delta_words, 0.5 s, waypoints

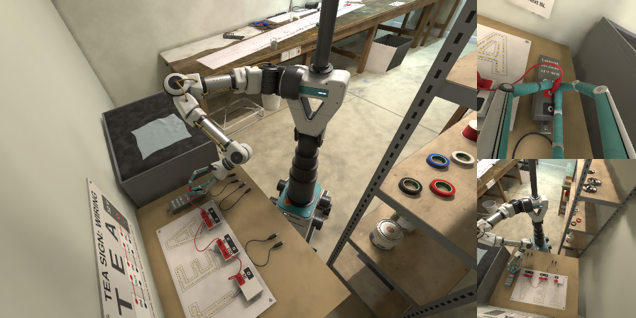R -296 777 574, -83 51 -21, -22 5 98, 6, tips 0 -14 199, 5 6 197, -4 6 197. Base. Camera 835, -8 72 69, 99 11 0

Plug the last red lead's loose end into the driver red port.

R right 2 down 10 away 1 tipaway 1 tipright 6 close 6t500516495i491489496m510491495 B501500500
